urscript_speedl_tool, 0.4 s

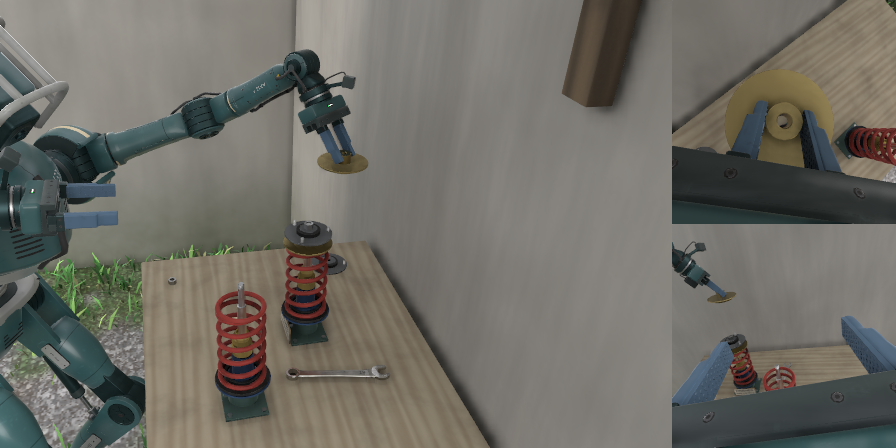R -329 488 888, 95 7 32, 32 -11 -94, 110. L 47 552 1277, 47 81 -34, -59 0 -81, 33. Base. Camera 1005, 3 49 87, 100 -6 0

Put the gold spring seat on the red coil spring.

speedl(in_tool([0.000, 0.000, 0.000, 0.00, 0.00, 0.00]), a=5) # right
rq_move(0) # right
speedl(in_tool([-0.039, 0.221, 0.070, -0.07, 0.00, 0.10]), a=5) # left
rq_move(255) # left
set_base([0.000, 0.000, 0.000])
